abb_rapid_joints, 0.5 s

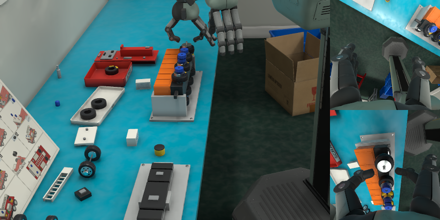R joints 121 39 -119 132 -68 12 21, 402 -173 152, 1 0 -100, -93 37 0, 44, tips 0 -32 129, 23 93 137, 0 29 131, -23 90 139. L joints -27 137 50 124 -74 39 -109, 421 243 318, 0 0 -100, 0 -100 0, 126, tips 0 76 145, 23 -74 147, 0 -74 147, -23 -74 147. Torso joints 689. Base. Camera 826 1428 808, -17 -86 -49, -97 24 -7
T_ROB_R: MoveAbsJ [120.8,39.2,-118.8,131.8,-68.0,11.5,20.9], vmax, fine, tool0;
T_ROB_R: g_MoveTo 43.9;
T_ROB_R: Set_thumb [0.0,-32.4,128.8];
T_ROB_R: Set_index [23.0,93.2,137.0];
T_ROB_R: Set_middle [0.0,29.2,130.6];
T_ROB_R: Set_ring [-23.0,89.7,138.9];
T_ROB_L: MoveAbsJ [-27.4,136.8,50.3,124.1,-73.6,39.2,-109.0], vmax, fine, tool0;
T_ROB_L: g_MoveTo 126.1;
T_ROB_L: Set_thumb [0.0,75.7,144.9];
T_ROB_L: Set_index [23.0,-74.1,146.5];
T_ROB_L: Set_middle [0.0,-74.1,146.5];
T_ROB_L: Set_ring [-23.0,-74.1,146.5];
Set_torso [688.8];
Set_base [0.0,0.0,0.0];

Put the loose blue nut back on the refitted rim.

T_ROB_R: MoveAbsJ [123.2,39.2,-118.8,131.8,-68.2,14.1,20.9], vmax, fine, tool0;
T_ROB_R: g_MoveTo 41.8;
T_ROB_R: Set_thumb [0.0,-31.1,128.9];
T_ROB_R: Set_index [23.0,102.9,128.9];
T_ROB_R: Set_middle [0.0,29.0,130.3];
T_ROB_R: Set_ring [-23.0,102.6,128.8];
T_ROB_L: MoveAbsJ [-27.4,136.8,50.3,124.0,-73.7,39.3,-109.1], vmax, fine, tool0;
